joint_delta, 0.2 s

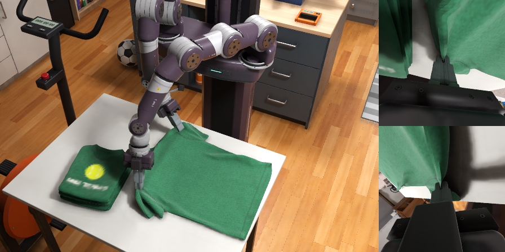R joints -13 10 89 80 105 31 -75, 285 -23 850, 4 52 -85, -27 -81 -51, 3. L joints -26 79 -5 70 -42 25 82, 600 -9 849, 38 13 -92, -32 95 0, 4. Torso joints 788. Base. Camera 1300 578 1984, -63 -35 -69, -47 88 -1

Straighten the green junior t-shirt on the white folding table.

R506542481502536510448497 L497512504492487490507496 T497 B500500500
